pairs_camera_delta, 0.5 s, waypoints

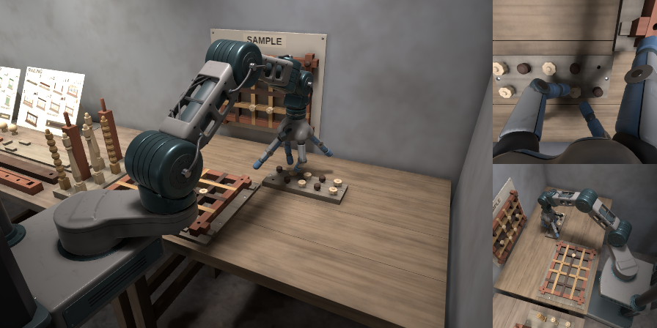R 150 -1 1124, 2 88 48, -30 -45 84, 31, tips 0 -25 157, 124 0 138, 0 25 157, -124 0 138. Base. Camera 1410, -3 -87 -48

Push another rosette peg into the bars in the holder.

position x=+0 y=+18 z=+10 rotation rx=+0.1 ry=+0.1 rz=-0.2 grip=+1 thumb thumb_x=+0 thumb_y=+0 thumb_z=+0 index index_x=-1 index_y=+0 index_z=+0 middle middle_x=+0 middle_y=+0 middle_z=+0 ring ring_x=+0 ring_y=+0 ring_z=+0 | base forward=+0 left=+0 turn_left=+0.0
